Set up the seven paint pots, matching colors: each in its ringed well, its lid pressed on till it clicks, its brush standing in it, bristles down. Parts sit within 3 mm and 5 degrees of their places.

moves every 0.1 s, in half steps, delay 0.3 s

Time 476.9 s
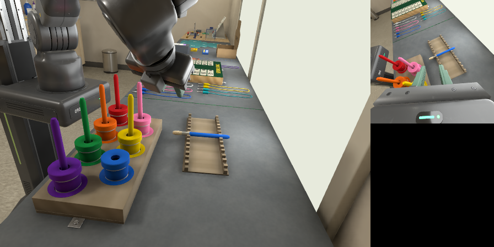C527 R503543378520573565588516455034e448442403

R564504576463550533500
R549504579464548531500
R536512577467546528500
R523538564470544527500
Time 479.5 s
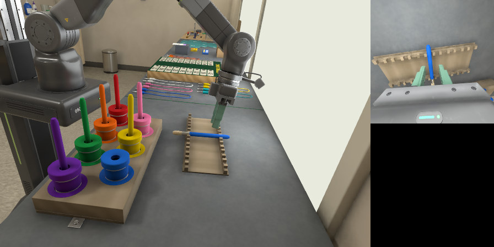C527 R529582409481597486496485401034e481457440

R498526499
R497510501
R497502501
hold
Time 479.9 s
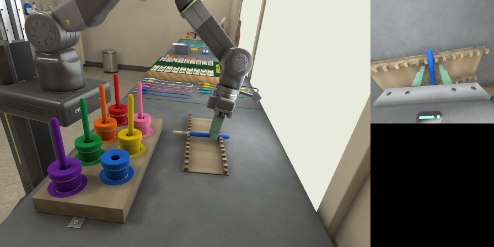C527 R529591409481597486496485401034e485463440

R500498500498500499466
hold
R497500501
hold
hold
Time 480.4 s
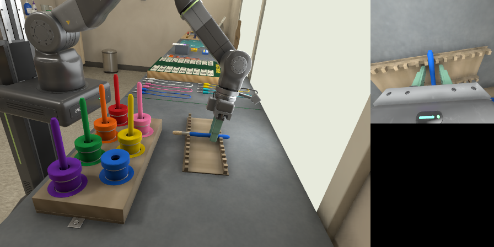C527 R529591409482597485496484401034e486463440

hold
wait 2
R498486499
R498472499
R491454491498504499500
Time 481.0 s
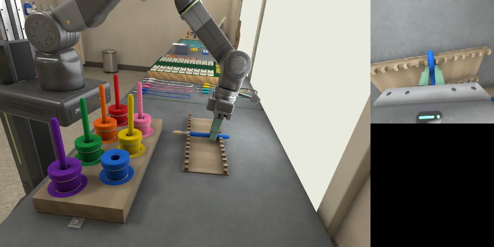C527 R529592409482597485496484401011e486463440

R482442482492510498500
R471440469477524492500
R463448458461538489500
R462454456452544489500
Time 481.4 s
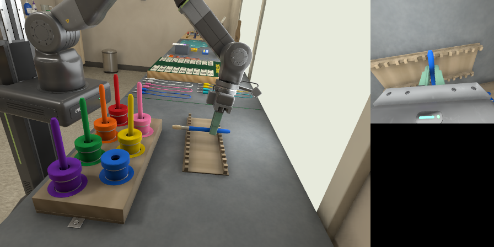C527 R528583407482597483492482402011e481457440

R463460458450546488500
R462464460451548486500
R460464459451550486500
R459464458451550486500
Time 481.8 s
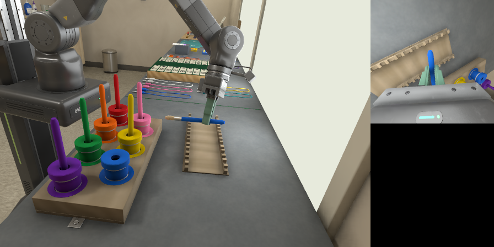C527 R520573398481589458461454420011e475450442

R459464458451548486500
R458466460450548488500
R457466462450550488500
R456466464451550486500
